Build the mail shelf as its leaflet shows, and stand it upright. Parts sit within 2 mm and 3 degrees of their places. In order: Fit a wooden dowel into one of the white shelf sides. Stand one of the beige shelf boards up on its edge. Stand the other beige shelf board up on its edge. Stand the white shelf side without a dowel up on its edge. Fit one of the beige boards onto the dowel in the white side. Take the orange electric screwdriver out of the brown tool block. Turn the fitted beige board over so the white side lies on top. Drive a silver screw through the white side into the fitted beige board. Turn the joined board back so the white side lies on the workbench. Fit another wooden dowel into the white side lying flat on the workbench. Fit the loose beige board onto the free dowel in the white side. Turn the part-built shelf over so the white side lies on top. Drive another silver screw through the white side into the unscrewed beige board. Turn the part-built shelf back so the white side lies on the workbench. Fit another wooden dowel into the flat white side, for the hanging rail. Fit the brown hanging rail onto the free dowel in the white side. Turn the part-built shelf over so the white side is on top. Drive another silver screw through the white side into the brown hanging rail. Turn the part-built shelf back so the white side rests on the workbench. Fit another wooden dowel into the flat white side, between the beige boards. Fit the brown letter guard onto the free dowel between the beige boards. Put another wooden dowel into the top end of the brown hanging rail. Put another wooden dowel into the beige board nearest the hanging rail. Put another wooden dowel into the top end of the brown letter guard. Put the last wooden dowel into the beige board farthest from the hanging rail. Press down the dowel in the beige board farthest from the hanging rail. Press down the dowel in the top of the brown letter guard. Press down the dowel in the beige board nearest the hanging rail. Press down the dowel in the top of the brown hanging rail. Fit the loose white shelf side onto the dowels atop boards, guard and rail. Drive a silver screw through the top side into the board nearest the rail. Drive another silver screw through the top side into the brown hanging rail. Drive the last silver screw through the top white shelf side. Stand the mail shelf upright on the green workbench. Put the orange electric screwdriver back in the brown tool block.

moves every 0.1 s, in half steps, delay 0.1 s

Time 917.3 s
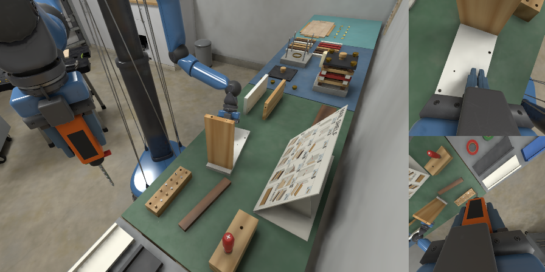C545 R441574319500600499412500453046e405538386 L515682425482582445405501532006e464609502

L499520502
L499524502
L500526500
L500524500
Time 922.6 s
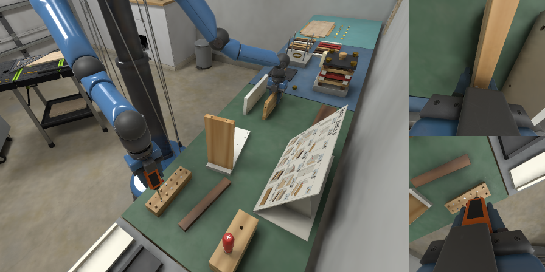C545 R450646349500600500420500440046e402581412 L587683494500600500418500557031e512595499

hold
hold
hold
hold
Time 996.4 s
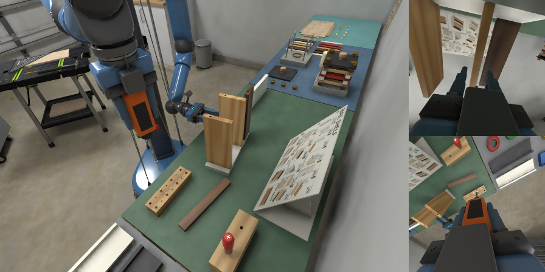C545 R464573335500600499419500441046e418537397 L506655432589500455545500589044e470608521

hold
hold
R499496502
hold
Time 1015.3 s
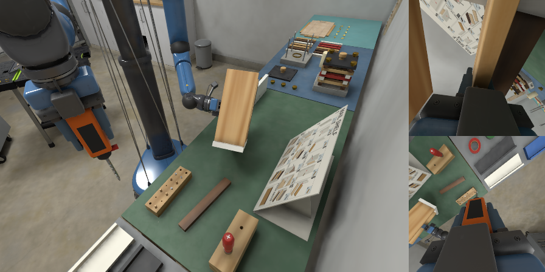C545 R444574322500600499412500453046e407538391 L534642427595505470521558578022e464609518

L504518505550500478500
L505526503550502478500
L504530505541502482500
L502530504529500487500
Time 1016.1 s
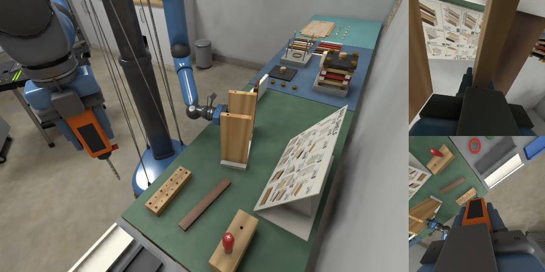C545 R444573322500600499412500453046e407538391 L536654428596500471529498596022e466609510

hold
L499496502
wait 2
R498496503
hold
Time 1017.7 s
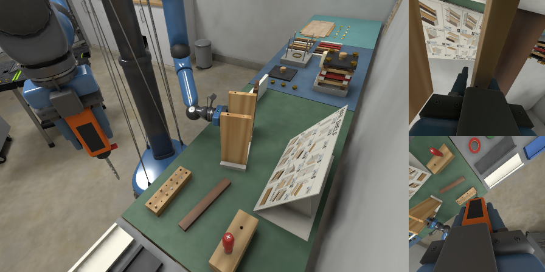C545 R443573323501600499412500453046e407538391 L536654428596499471529500596040e466609509

hold
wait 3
L501500503
hold
L501498503
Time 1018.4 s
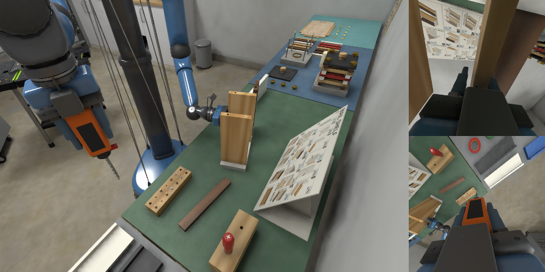C545 R443573323501600499412500453046e407539391 L536655428596500471529500596040e466609509

hold
hold
R490526506500502500500 L472500509
R481558512498504499500 L446500517
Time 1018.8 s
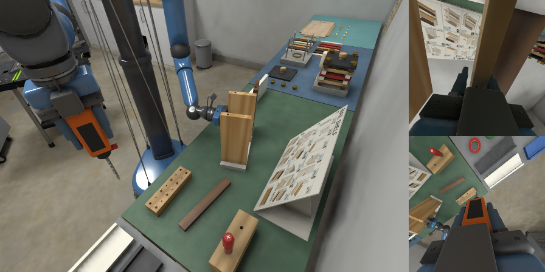C545 R443573323501600499412500453046e407538391 L536655428596500471529500596040e466609510

R470582520498504499500 L443500518
R462590526498504499500 L451498516
R459594534498506499500 L456498516
R458592540500506500500 L458500512497500501500
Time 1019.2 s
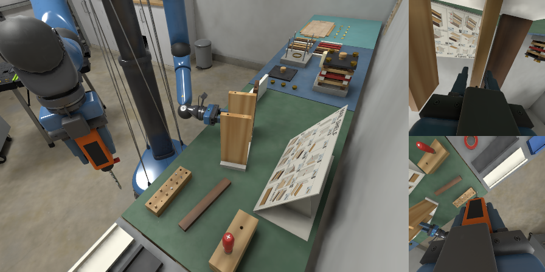C545 R437590326501600498410500456046e402557395 L525655432596500471529500596040e466609514

R454588547500506500500 L464500507492496507500
R451584552501506498500 L469498501486494513500
R449580556503506499500 L478498494479494516500
R447578559502506501500 L483498490477492519500
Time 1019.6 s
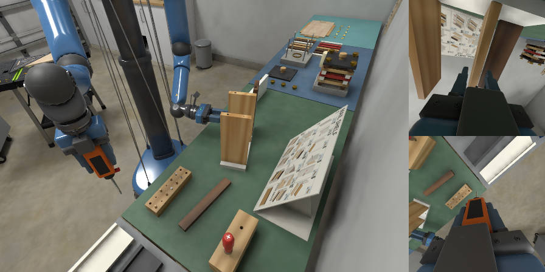C545 R427611336502600497408501460046e394578407 L516655433596503473527507596040e467609515

R446574561502506501500 L485498489477490519500
R446572565503506502500 L486500487477492519500
R446568568503506502500 L485500486473490522500
R445566570502506501500 L481498484469488526500
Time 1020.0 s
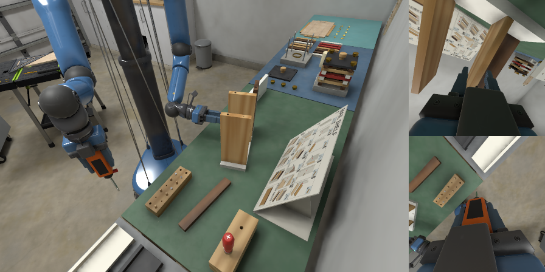C545 R415628350502600499407501464046e385593421 L513655430597513478518527594040e468609513

R444564572502506501500 L477498480465486533500
R444564572503506502500 L475500476461484535500
R443562573503506502500 L471500474457482538500
R445562574502506501500 L468498472455480541500
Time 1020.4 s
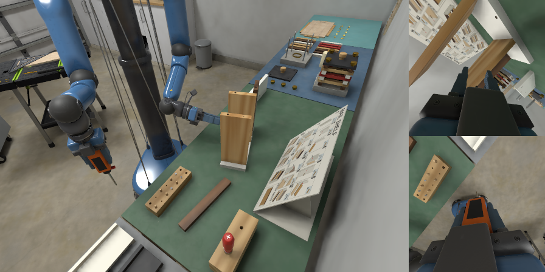C545 R403644366501600500405501469046e376603439 L508655426594530483498554584040e467609510

R445560574502508501500 L467498469455480541500
R445560574502508501500 L467498469455480541500
R446560573499508502500 L465496468454478543500
R449556567499508502500 L464496467454478543500
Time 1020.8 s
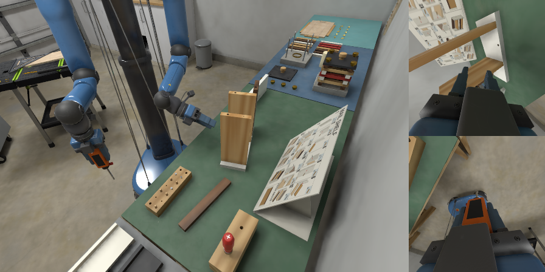C545 R390658382500600502403501474046e368609458 L501655419583552482466574558040e467609507

R459542555499506502500 L464496467455478541500
R472530539499504502500 L464494467457478542500
R486514520500502500500 L464494467457478542500
R497502505 L463494464457478542500
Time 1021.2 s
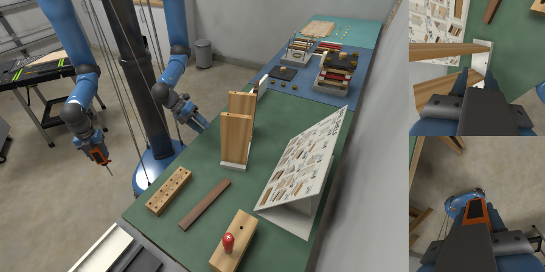C545 R381668394499600500402499479046e365609472 L492654412567570474434572523040e466609506

L463492464459478543500
L464490467461480542500
L470490476468484535500
L478492482476488525500
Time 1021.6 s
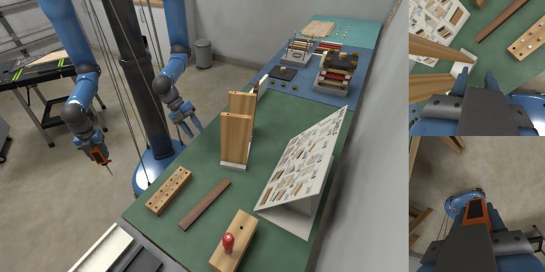C545 R381669395500600501402500479046e364609473 L484652404548578460413549490040e466609507

L489496491487494514500
hold
hold
hold
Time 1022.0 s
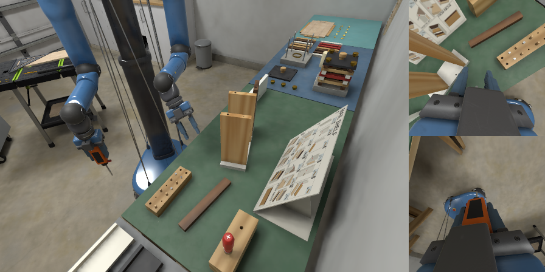C545 R381669395500600501402500479046e364609473 L481651401541579454409536480040e467609508

hold
R501498498
hold
hold
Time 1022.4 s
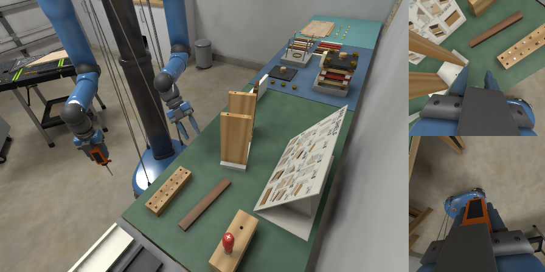C545 R381669395500600501402500479046e364609473 L481651401541579454409536481040e467609508

hold
B502497501
B508490504
B516479507
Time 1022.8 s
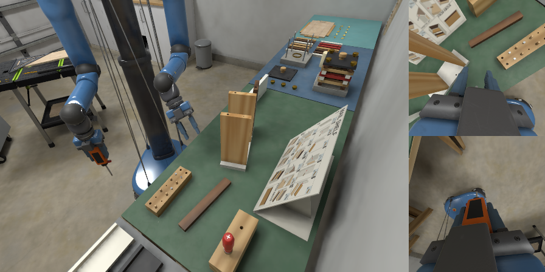C545 R381669395499600501402500479046e364609472 L481651401541579454409536481040e466609507

L497500494 B524469510
B530462513
R494504490501500498500 B533458515
B534457515
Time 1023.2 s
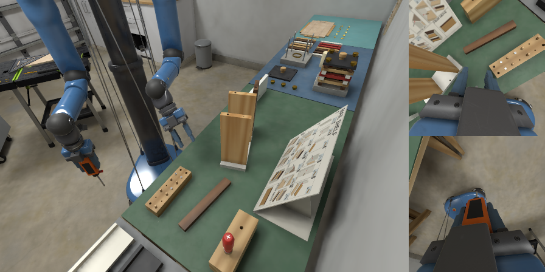C545 R376669381499600500403499476046e357609458 L476651391542578455409536478040e458609496

B532460514
B528465513
B522472511
B514482507
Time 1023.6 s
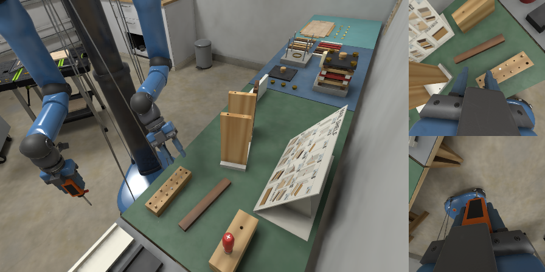C545 R369669356500600501404500471046e347609435 L468651371545579457411537474040e447609478

B506492503
hold
hold
hold
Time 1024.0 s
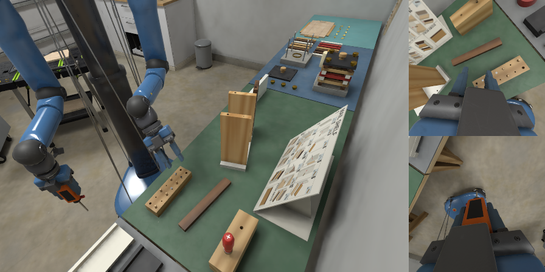C545 R368669353500600501404500470046e345609429 L467651368545579458411536473040e444609473

hold
hold
hold
hold
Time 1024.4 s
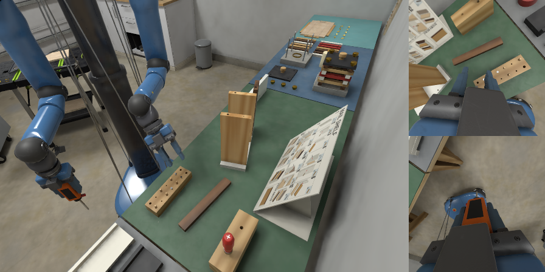C545 R369669354500600500404500470046e345609430 L468651369545579457411536473040e444609474

hold
hold
hold
R500506500e500508500 L500506500e500508500
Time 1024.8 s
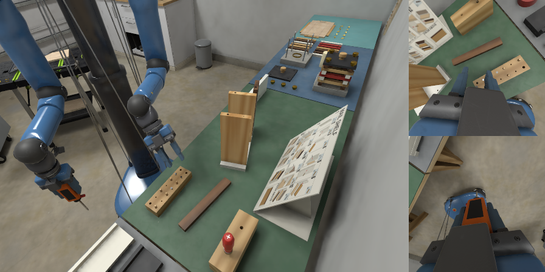C545 R368669353500600500404500470046e345609429 L467651369545579457411536473040e444609473

R498522499e500524500 L498522499e500524500
R498536499e500538500 L498538499e500538500
R500544500e500542500 L500548500e500542500
R502546501e500540500 L502548501e500540500
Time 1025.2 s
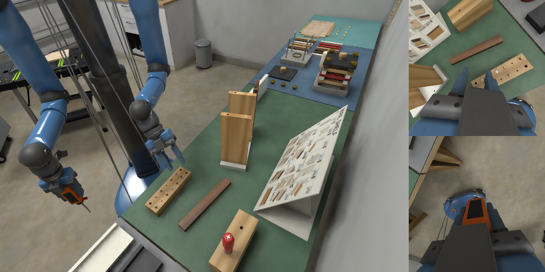C545 R368676353500600500404500470046e345614429 L467657368545579458411536473040e444614473

R502540501e500540500 L502542501e500540500
R500526500e500540500 L501530503e500540500
R500510500e500526500 L499514502e500526500
hold
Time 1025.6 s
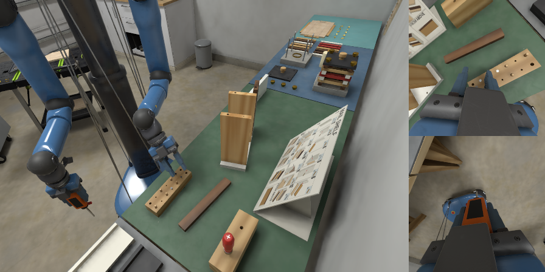C545 R368684353500600500404500470046e345623429 L467666369545579458411536473040e444623473

L500498500
hold
hold
L495510497488496509480
L489518491473492519500
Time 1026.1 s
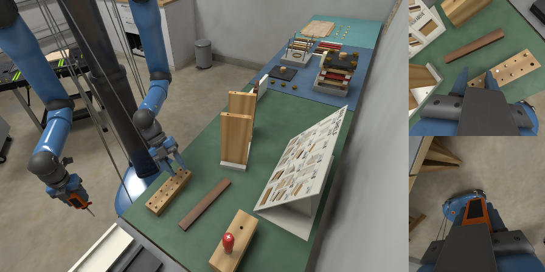C545 R368684353500600500404500470046e345624429 L467666369545579457411536473040e444624473

L486524492463492524500
L484526491459490527500
L488520493466492522500
L489514496477496516500
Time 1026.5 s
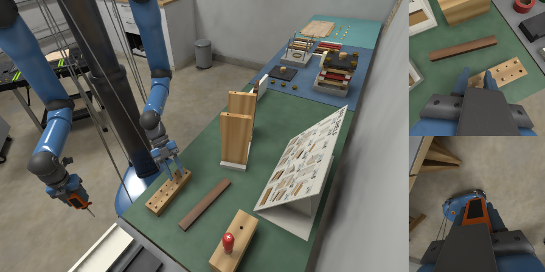C545 R368684353500600500404500470046e345624429 L465671366535572441409512460029e444624481

L494508499488498509500
hold
hold
L500498500500500500500
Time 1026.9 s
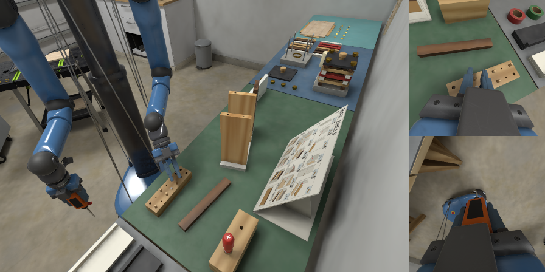C545 R368684353500600500404500470046e345624429 L463673366531568434410500457020e443623484

hold
hold
L500500500
L501500498
L501500498
